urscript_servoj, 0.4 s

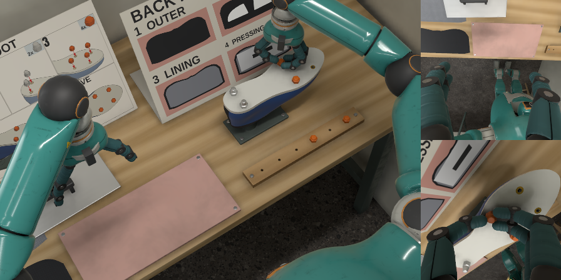R joints 101 62 -54 69 86 -104 162, 617 -301 138, 0 1 -100, -68 -73 0, 7, tips 0 -14 129, 12 11 131, -12 9 132. L joints 137 74 -69 93 -61 116 -32, 455 224 358, 0 0 -100, 0 -100 0, 126, tips 0 75 145, 12 -74 147, -12 -74 147. Torso joints 392. Base. Camera -151 303 1386, 46 -24 -85, -52 -86 -4
servoj([1.7674, 1.0866, -0.9372, 1.2085, 1.4938, -1.8128, 2.8302]) # right
rq_move(240) # right
set_thumb([0.000, -0.014, 0.129]) # right
set_index([0.012, 0.011, 0.131]) # right
set_middle([-0.012, 0.009, 0.132]) # right
servoj([2.3991, 1.2954, -1.2077, 1.6202, -1.0689, 2.0177, -0.5656]) # left
rq_move(0) # left
set_thumb([0.000, 0.075, 0.145]) # left
set_index([0.012, -0.074, 0.147]) # left
set_middle([-0.012, -0.074, 0.147]) # left
set_torso([0.392])
set_base([0.000, 0.000, 0.0000])

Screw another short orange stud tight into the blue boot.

servoj([1.7716, 1.0907, -0.9563, 1.2068, 1.5035, -1.7967, 2.3457]) # right
rq_move(220) # right
set_thumb([0.000, -0.020, 0.129]) # right
set_index([0.012, 0.016, 0.132]) # right
set_middle([-0.012, 0.014, 0.132]) # right
servoj([2.3959, 1.2948, -1.2089, 1.6207, -1.0699, 2.0154, -0.5666]) # left
